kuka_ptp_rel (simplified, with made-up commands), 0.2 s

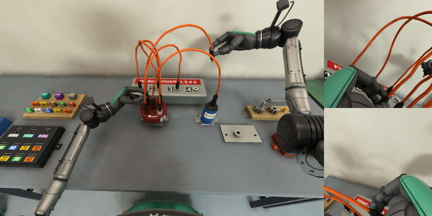R joints 59 21 -2 58 81 -89 8, 614 -181 260, -30 83 -47, 94 34 1, 8, tips 14 33 124, 24 54 125, 7 58 126, -10 43 56, -22 42 51. L joints 5 17 -4 98 102 -45 -5, 504 87 117, 6 -99 -11, -98 -3 -21, 5, tips 22 -39 124, 26 -60 127, 6 -58 126, -10 -43 56, -22 -42 51. Torso joints 305. Base. Camera 110 2 498, 66 2 -75, 3 -100 0

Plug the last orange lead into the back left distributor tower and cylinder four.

R: PTP_REL {A1 -1.46, A2 -0.08, A3 0.77, A4 1.39, A5 0.24, A6 0.94, A7 0.73}
R: GRIP(0.0)
L: PTP_REL {A1 0.24, A2 -0.17, A3 -0.02, A4 -0.55, A5 0.12, A6 -0.14, A7 -0.38}
L: GRIP(0.0)
L: SET_index({index_x 0.3, index_y -0.3, index_z 1.3})
